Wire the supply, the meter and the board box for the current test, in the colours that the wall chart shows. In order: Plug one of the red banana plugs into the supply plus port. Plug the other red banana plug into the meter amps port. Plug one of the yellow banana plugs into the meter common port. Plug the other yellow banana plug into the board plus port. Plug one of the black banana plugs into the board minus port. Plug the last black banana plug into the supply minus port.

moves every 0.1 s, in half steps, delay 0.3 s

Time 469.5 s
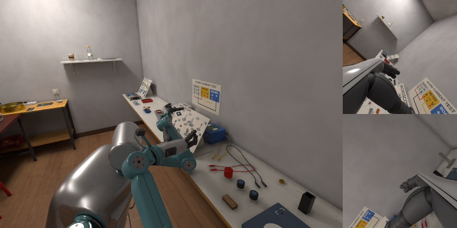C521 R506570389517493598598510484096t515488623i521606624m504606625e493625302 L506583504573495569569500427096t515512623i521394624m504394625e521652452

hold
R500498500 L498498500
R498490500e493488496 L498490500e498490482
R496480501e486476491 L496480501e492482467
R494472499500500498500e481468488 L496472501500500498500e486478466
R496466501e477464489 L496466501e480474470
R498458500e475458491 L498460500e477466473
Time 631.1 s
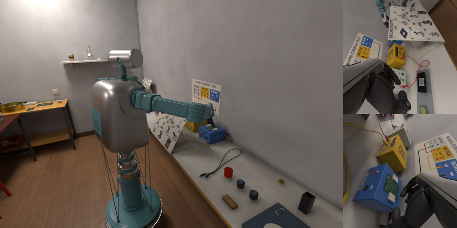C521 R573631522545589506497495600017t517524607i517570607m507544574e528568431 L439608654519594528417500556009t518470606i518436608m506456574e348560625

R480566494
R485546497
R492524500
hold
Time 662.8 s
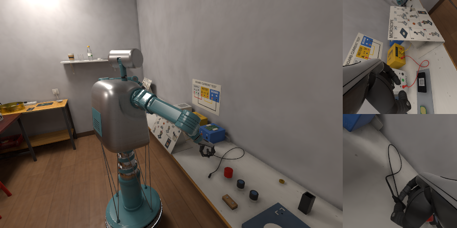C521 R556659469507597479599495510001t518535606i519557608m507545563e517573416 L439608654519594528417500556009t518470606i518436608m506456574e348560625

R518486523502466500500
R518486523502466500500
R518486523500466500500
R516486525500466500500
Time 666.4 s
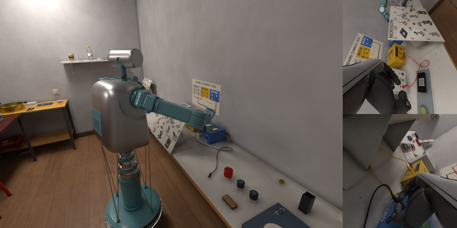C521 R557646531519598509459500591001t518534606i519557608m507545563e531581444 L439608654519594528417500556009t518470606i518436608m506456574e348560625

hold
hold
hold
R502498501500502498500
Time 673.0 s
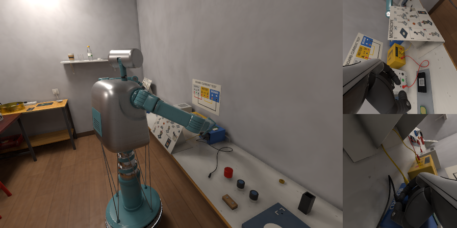C521 R564663532532593516456500590000t518536606i519556608m507545563e530588448 L439608654519594528417500556009t518470606i518436608m506456574e348560626

R496482501t500499500i500499500
R492460500499500502500i500501500
R484436502497502505500t500499499i500502499
R472424505493504512500t500495500i499507500m500499503
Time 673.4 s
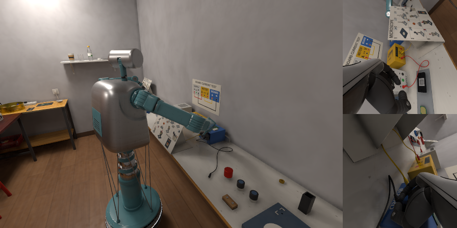C521 R564662532532593516456500590000t518536606i518556608m507545563e530588448 L439608654519594528417500556009t518470606i518436608m506456574e348560625

R467418508490504519500t500495501i499507500m500500506
R469428509492502518500t499497500m500500506
R477448506495502514500m499500506
R486474503m499499505
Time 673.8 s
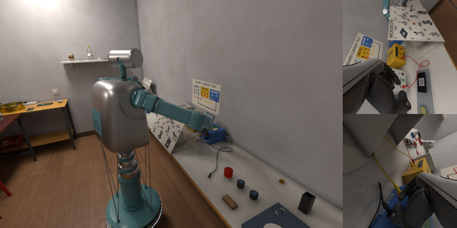C521 R560651533529595513457501590004t518533606i518559608m507545564e531582445 L438608654519594528417500556009t518470606i518436608m506456574e348560625

R497490503499500502500m500499504
Rm500500502
Rm500500502
Rm500500501
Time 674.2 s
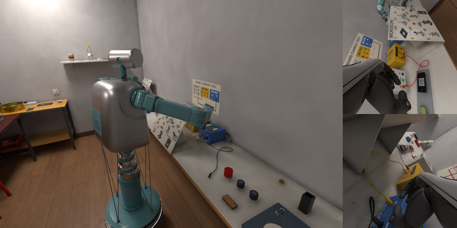C521 R555639534520598509459500591009t517530606i518564608m506544571e532577445 L439608654519594528417500556009t518470606i518436608m506456574e348560625

R501500494500504500500
R504502483500512502500
R507502468500522502500e492484465
R510502455502530500500
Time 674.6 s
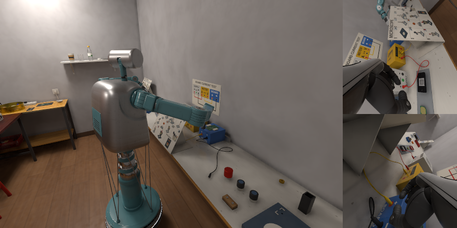C521 R555639534520598508458501591008t517530606i518564608m506543574e532577445 L439608654519594528417500556009t518470606i518436608m506456574e348560625

R510500446502534500500
R511502442502538500500
R513502441502540500500
R513502441502540500500
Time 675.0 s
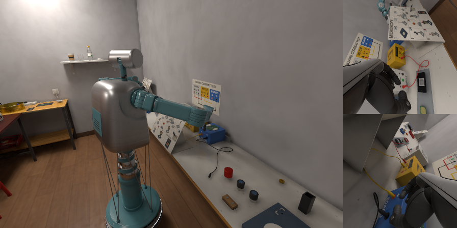C521 R557639527520598506475500597008t517530606i518564608m506543574e531575438 L439608654519594528417500556009t518470606i518436608m506456574e348560625

R511502442502538500500
R511502442502538500500
R513502441502540500500
R513502441502540500500
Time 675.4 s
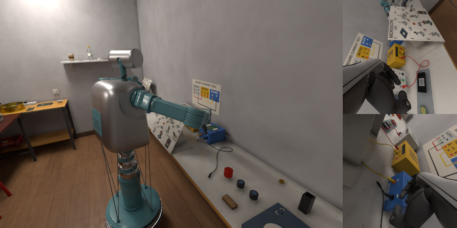C521 R560640514522598501503498600008t517530606i518564608m506543574e526571427 L439608654519594528417500556009t518470606i518436608m506456574e348560625

R513502441502540501500
R513502441502540501500
R513502441500540500500
R513502441500540500500
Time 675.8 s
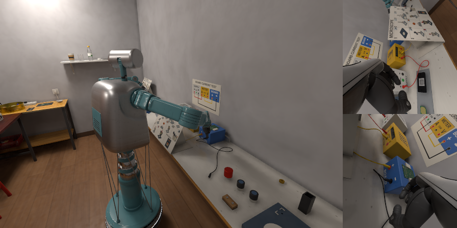C521 R562640503522597497528497596008t517530606i518564608m506543574e520568419 L439608654519594528417500556009t518470606i518436608m506456574e348560625

R513502443502538500500
R511504444502538500500
R509504442502540500500
R505506443500540500500
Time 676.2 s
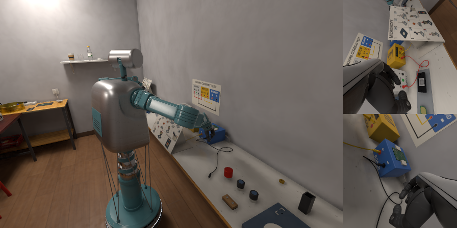C521 R565640489520598491557496582008t517530606i518564608m506543574e515564413 L439608654519594528417500556009t518470606i518436608m506456574e348560625

R498508447500538500500
R492512450500538500500
R488514451500538500500
R487516452500538500500
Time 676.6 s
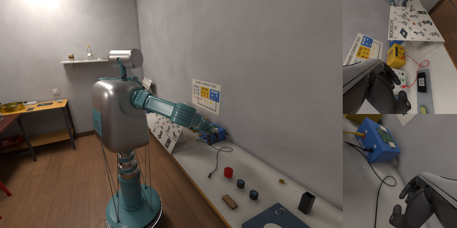C521 R566641477517598487578495562008t517530606i518564608m506543574e512561410 L439608654519594528417500556009t518470606i518436608m506456574e348560625

R483516453500538500500
R481516455500536500500
R481518455498536500500
R483518455500538500500
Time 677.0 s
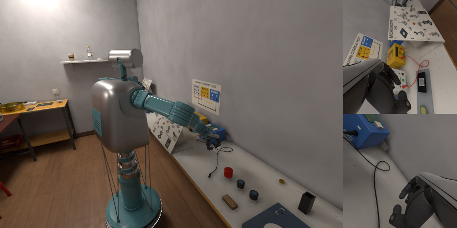C521 R563644466513598483592494539008t517530606i518564608m506543574e509560408 L439608654519594528417500556009t518470606i518436608m506456574e348560625

R481518455500538500500
R481518453498536500500
R483516453498536500500
R483516453500538500500
